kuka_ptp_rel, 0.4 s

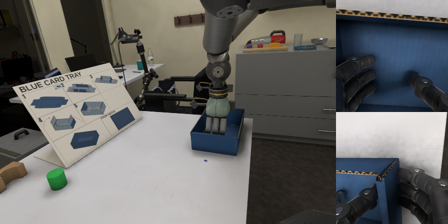R joints 94 29 -119 98 -47 6 -112, 515 -77 770, -1 29 -96, 2 -96 -29, 18, tips 0 -20 144, 23 15 145, 0 15 145, -23 15 145. L joints 90 19 -113 99 -67 -3 -100, 478 73 761, 0 0 -100, 2 -100 0, 45, tips 0 32 145, 23 -31 147, 0 -31 147, -23 -31 147. Torso joints 679. Base. Camera 344 723 1127, 41 -83 -37, -91 -41 -9

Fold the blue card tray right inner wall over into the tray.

R: PTP_REL {A1 2.43, A2 -11.72, A3 -1.01, A4 -4.27, A5 -10.68, A6 -0.92, A7 7.50}
R: GRIP(20.9)
R: SET_thumb({thumb_x 0.0, thumb_y -18.5, thumb_z 6.2})
R: SET_index({index_x 0.0, index_y 6.9, index_z 2.0})
R: SET_middle({middle_x 0.0, middle_y 6.9, middle_z 2.0})
R: SET_ring({ring_x 0.0, ring_y 6.9, ring_z 1.9})
L: GRIP(42.5)
L: SET_index({index_x 0.0, index_y 1.4, index_z 0.0})
